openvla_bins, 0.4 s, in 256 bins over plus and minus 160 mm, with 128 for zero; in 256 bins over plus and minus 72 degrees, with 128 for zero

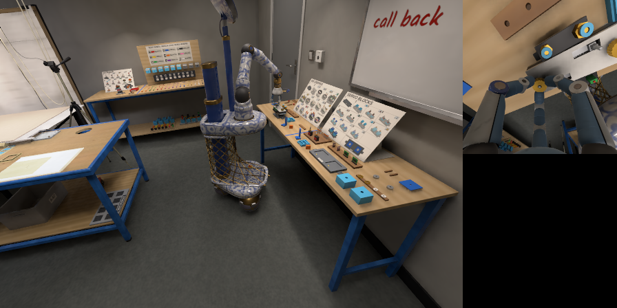R 408 -445 1747, 10 84 54, -76 41 -50, 19, tips 0 -18 146, 15 8 146, -15 8 146. Base. Camera 1392, -9 -84 -53

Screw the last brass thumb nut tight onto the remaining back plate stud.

128 128 128 129 133 131 37 128 123 129 135 131 130 123 132 130 128 128 128
